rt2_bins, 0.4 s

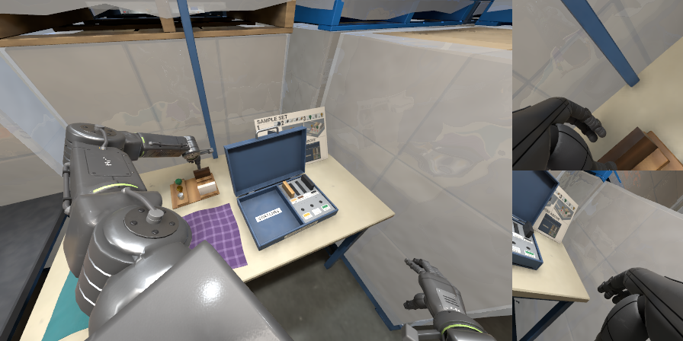R 448 -140 1003, 37 11 -92, 87 31 39, 81, tips 13 -10 103, 18 89 104, 3 90 105, -11 90 102, -24 88 86. L 367 689 927, 0 -1 -100, -38 -92 1, 30, tips 12 -19 105, 20 -60 105, 5 -64 105, -8 -34 55, -18 -32 50. Base. Head 43 44. Camera 112 59 1492, 52 49 -70, 69 -73 0

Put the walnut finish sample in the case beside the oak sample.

0 128 128 128 128 128 128 0 128 128 128 128 128 128 128 128 128 128 128 128 128 128 128 130 130 125 128 128 128 202 128 122 126 128 133 127 128 132 127 128 128 128 128 128 127 128 128 128 128 128
